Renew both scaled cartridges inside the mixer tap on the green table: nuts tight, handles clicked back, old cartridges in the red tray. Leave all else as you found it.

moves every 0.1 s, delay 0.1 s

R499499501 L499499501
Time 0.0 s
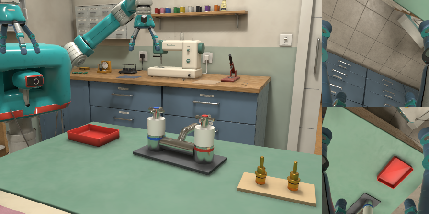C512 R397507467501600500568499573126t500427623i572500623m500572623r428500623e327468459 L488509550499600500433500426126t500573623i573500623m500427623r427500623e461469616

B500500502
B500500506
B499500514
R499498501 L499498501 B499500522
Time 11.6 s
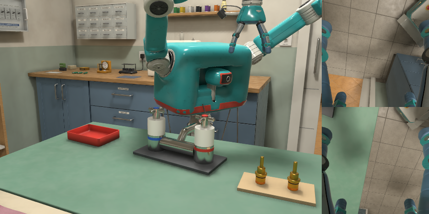C512 R570507479501600500588499548126t500427623i572500623m500572623r428500623e503468493 L683509528499600500412500452126t500573623i573500623m500427623r427500623e677469603

B518473439
R499498500 B518470439
B518468440
B518465440
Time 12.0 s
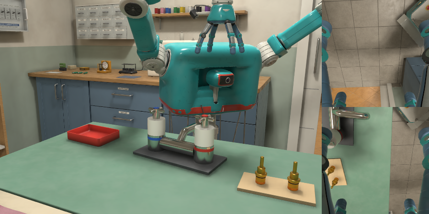C512 R546507472501600500597499524126t500427623i572500623m500572623r428500623e484468502 L667509492500600501403500475126t500573623i573500623m500427623r427500623e680469566

B517463441
B516460441
B516457444
B515455448
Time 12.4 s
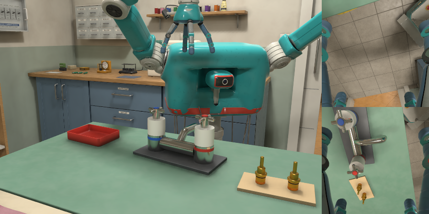C512 R521507471501600500600499500126t500427623i572500623m500572623r428500623e469468515 L644509460500600501400500499126t500573623i573500623m500427623r427500623e675469529

B514452451
B513450455
B512448459
B511445464
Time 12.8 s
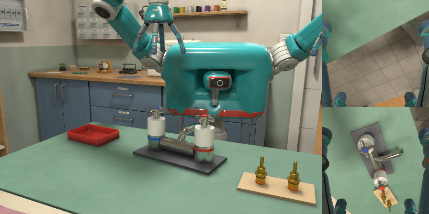C512 R500507473501600500598499480126t500427623i572500623m500572623r428500623e458468528 L618509438500600501402500520126t500573623i573500623m500427623r427500623e662469498

R500499500 B509443469
B507441475
B506439481
B505438487
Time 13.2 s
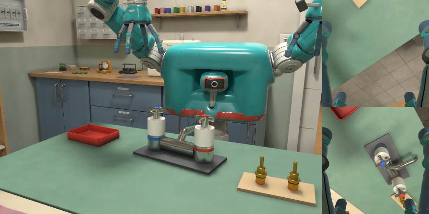C512 R486507478500600500594499465126t500427623i572500623m500572623r428500623e452468539 L597509424500600501406500535126t500573623i573500623m500427623r427500623e649469476

B503436493
B501435500
L502498503 B499434507
B497433513
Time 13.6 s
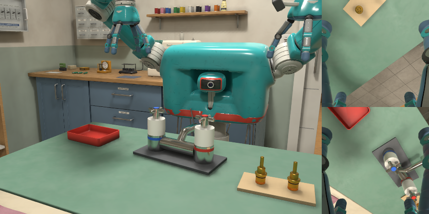C512 R478507480501600500591499458126t500427623i572500623m500572623r428500623e449468544 L585509418500600501409500542126t500573623i573500623m500427623r427500623e639469465

R502498501
hold
hold
L496498501
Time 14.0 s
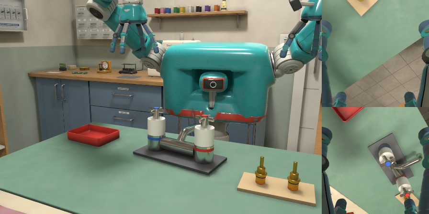C512 R483507477500600500592500462126t500427623i572500623m500572623r428500623e450468539 L592509421500600501407499537126t500573623i573500623m500427623r427500623e645469470

hold
hold
hold
L504497503
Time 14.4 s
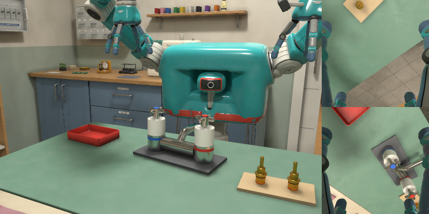C512 R482507475501600500593499463126t500427623i572500623m500572623r428500623e449468541 L592509420500600501407500536126t500573623i573500623m500427623r427500623e641469467

L498499502
hold
R503503497500497500500t500507500i493500500m500493500r507500500 L496501501500502500500t500492500i492500500m500508500r508500500 B500499515
R513509490500491500500t500512500i488500500m500488500r512500500 L496504506500505500500t500488500i488500500m500512500r512500500
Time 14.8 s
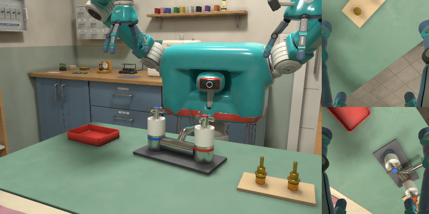C512 R477507480501600499591499458126t500428623i572500623m500572623r428500623e448468546 L583509419501600501409500542126t500572623i572500623m500428623r428500623e638469465

R524516484500486501500t500511500i489500500m500489500r511500500 L493507511500509501500t500489500i489500500m500511500r511500500
R515522490500485500500t500509499i490500499m500490499r510500499 L466511512500516500500t500491499i489500499m500511499r511500499
R507526494500486499500t500506500i490500500m500490500r510500500 L448511512499520500500t500494500i489500500m500511500r511500500
R512527492500484500500t500505500i489500500m500489500r511500500 L451514511500520500500t500495500i489500500m500511500r511500500
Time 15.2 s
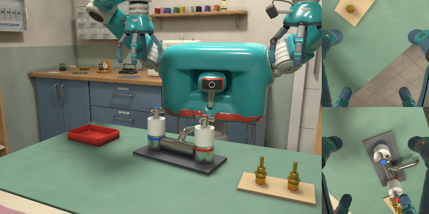C512 R489515471500600500598500483102t500442623i557500623m500557623r443500623e452471532 L582513425500600500415500553102t500558623i557500623m500443623r443500623e642470469

R517526490500483500500t500505500i488500500m500488500r512500500 L459514512500519500500t500495500i488500500m500512500r512500500e470502493
R517526488500482500500t500506500i489500500m500489500r511500500 L461514514500519500500t500494500i488500500m500512500r512500500e472502495
R516524488500483500500t500508500i489500500m500489500r511500500 L460513514500519500500t500492500i488500500m500512500r512500500e472504495
R514519489499487500500t500509500i495500500m500495500r505500500 L462513513500518500500t500491500i495500500m500505500r505500500
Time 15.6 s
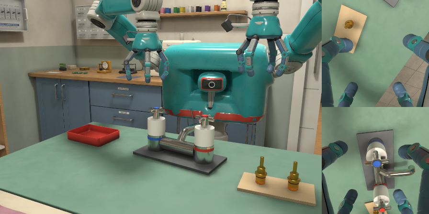C512 R495528466500600500600500508082t500449623i544500623m500544623r456500623e454476526 L563520431500600500434500575081t500551623i543500623m500457623r457500623e628471466

R510512493499492500500t500509500i495500500m500495500r505500500 L463514513500518500500t500491500i495500500m500505500r505500500
R504505498500496500500t500509500i496500500m500496500r504500500 L462513514500518501500t500491500
Rt500503500i492500499m500492499r508500499 L461513513500518501500t500493499i487500497m500513497r513500497
Rt500514497i476500493m500476493r524500493 L462513513499518500500t500498500i499500500m500501500r501500500
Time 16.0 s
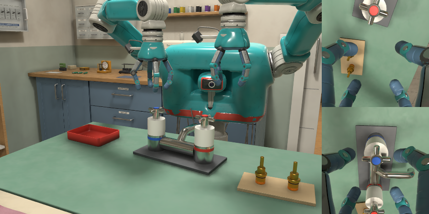C512 R498533463500600500598500519065t500460623i538500623m500538623r462500623e456480522 L546526436500600501457499590064t500540623i537500623m500463623r463500623e615474463

R501498501t500504499i495500499m500495499r505500499 L465513513499517500500t500498500
Rt500501500i506500501m500506501r494500501 L471509511500514500500e474508503
Rt500496501 L481505507500509500500e482504504
L492502503
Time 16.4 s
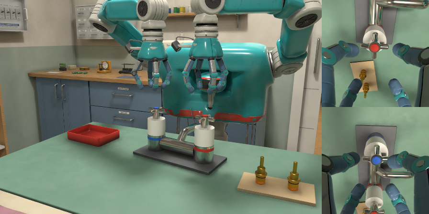C512 R498532463500600500598500519053t500465622i531500622m500531622r469500622e456480522 L532532441501600500479500598060t500537623i536500623m500464623r464500623e602479464

hold
hold
hold
Ri501500500
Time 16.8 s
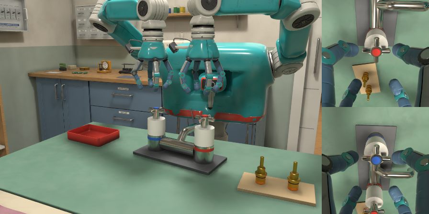C512 R498532463500600500598500519059t500463623i536500623m500536623r464500623e456480522 L531532441500600500481500598060t500537623i537500623m500463623r464500623e599479464

hold
R500497502 L501497502
hold
hold
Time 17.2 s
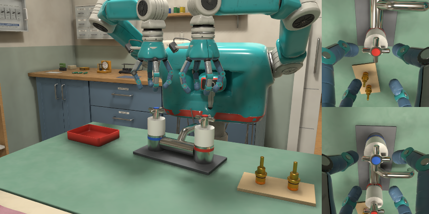C512 R498532463500600500598500519059t500463623i537500623m500536623r464500623e456480522 L531532441500600500481500598060t500537623i537500623m500463623r463500623e600479464

hold
R506515498t500503500i497500500m500497500r503500500 L505516497500501500500t500497500i496500500m500504500r504500500
R510532496500501500500t500504500i495500500m500496500r504500500 L509533494500502500500t500495500i495500500m500505500r505500500
R508539496t500504500m500496500r504500500 L508541495500503500500t500495500i495500500m500505500r505500500
